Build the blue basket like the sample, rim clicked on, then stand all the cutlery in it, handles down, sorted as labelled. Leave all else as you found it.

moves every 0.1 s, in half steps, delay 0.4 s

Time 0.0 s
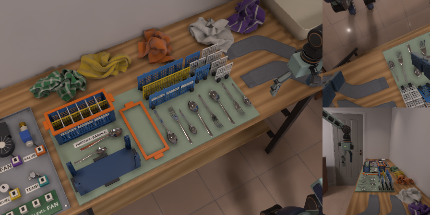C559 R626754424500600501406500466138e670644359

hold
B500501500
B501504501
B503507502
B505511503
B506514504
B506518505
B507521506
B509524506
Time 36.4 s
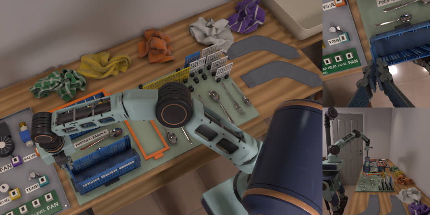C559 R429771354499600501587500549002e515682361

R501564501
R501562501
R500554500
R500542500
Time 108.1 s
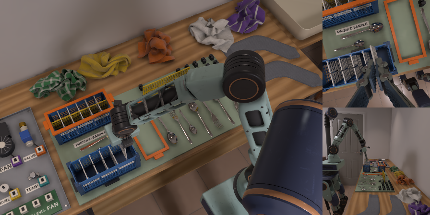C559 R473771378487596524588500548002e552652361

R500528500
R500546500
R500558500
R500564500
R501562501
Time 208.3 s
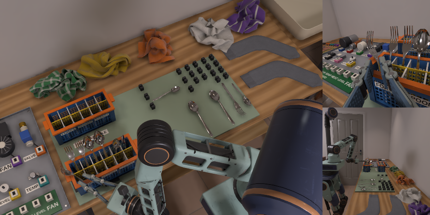C559 R447787344413513547545487588017e504693335

R592488604506560476500e519470541
R592488604506560476500e518476546
R594488605506562476500e518478549
R598486604504564477500e517482550
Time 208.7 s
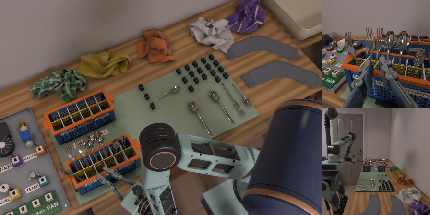C559 R465784356431521569565478572017e508686337

R601488594502566480500e517486553
R609490585498570482500e519490557
R617490573495576485500e523492564
R622492558492578490500e528492568
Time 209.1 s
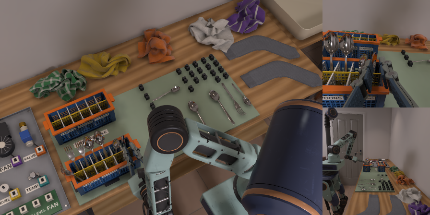C559 R485781379472526592585462537017e512681347

R627494544490582496500
R628496531487584502500
R623498519486582506500
R617502513488582511500
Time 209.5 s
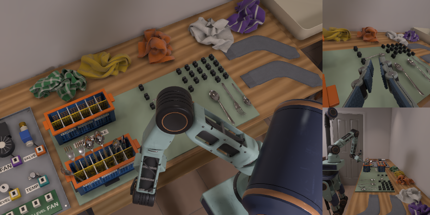C559 R510779396525529592587452492017e517679360

R605504511491580516500
R591510512493578520500
R574514513499578526500
R562520512503576530500
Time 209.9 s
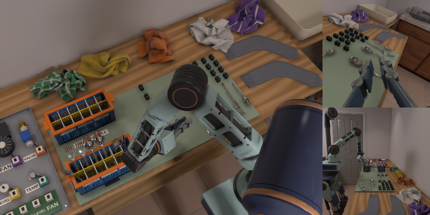C559 R537779402572539558569450448017e529674375

R549524514506574532500
R539526516510572536500
R532528521515572537500
R531526528519570539500e594474512
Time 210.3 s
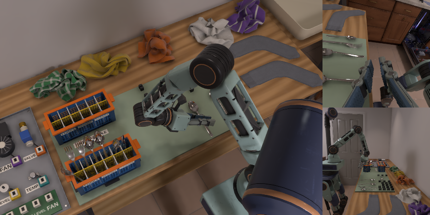C559 R556781405584554509536457417017e545670386

R535526539523568537500
R538522550529566534500
R540520563534566531500
R545518575538566529500
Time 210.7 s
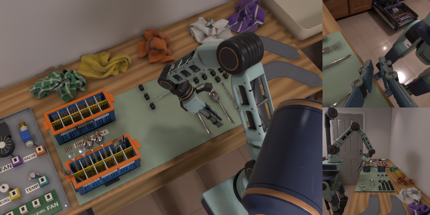C559 R564787409560575473496469405017e564665391

R550516585543566527500
R552514592547564523500
R550512594545560519500
R547510588541556518500
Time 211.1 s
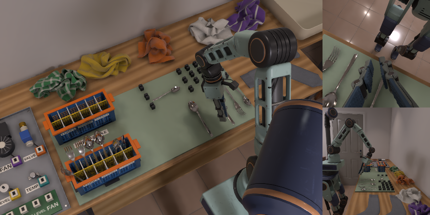C559 R573792421524593471454484412017e581660389

R539514573535546515500
R530522554528534511500
R514526532517520508500
R504526514507510504500
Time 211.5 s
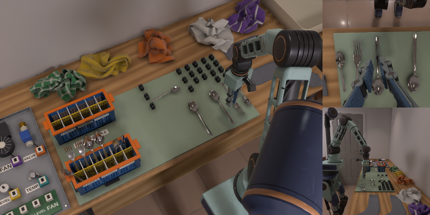C559 R584795441499600498420498440017e592658386

R499518501
hold
R499502499
hold
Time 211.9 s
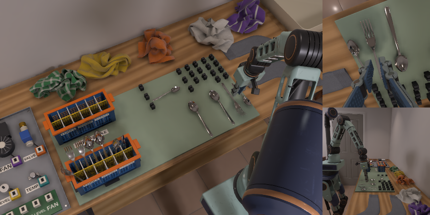C559 R590799451493598516409500460017e597660389

hold
R500516500
R500532500501498499500
R500548500
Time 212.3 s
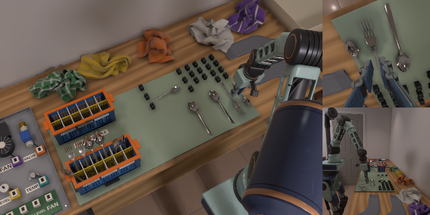C559 R590801451493598516408500460017e597661389

R500552500500498500500
R501542499
R501526499
R499512499
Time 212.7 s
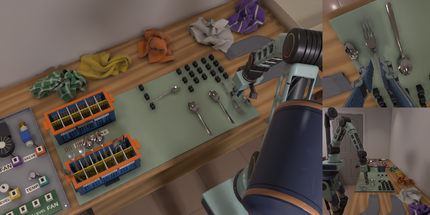C559 R590807451493598517409500459017e597664393

hold
hold
hold
R500500500500500500484
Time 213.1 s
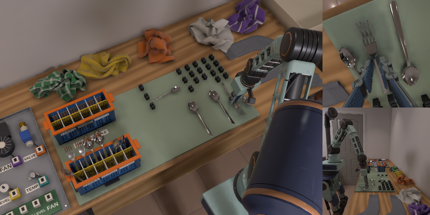C559 R590814451493598516409500459017e598668398

hold
hold
hold
hold
hold
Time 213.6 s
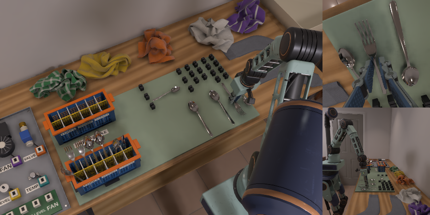C559 R590814451493598516409500459008e598668398

R501490501
R501476501
R499454499
R494434495497502500500
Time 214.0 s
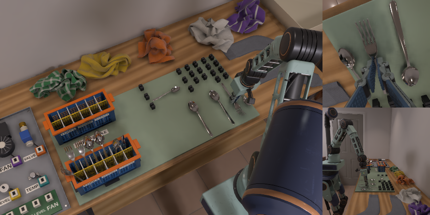C559 R590814451493598516409500459007e598668398

R475426483492506503500
R444434463483514507500
R421440448475520507500
R407442438471522509500
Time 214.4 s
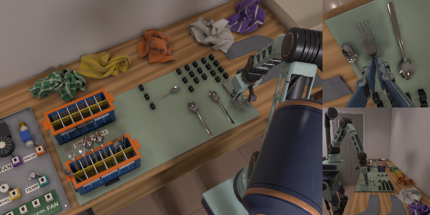C559 R589804451493598516409500459007e597662392

R401442433468524512500
R401444433468526512500
R400448435468526512500
R397450432467526513500
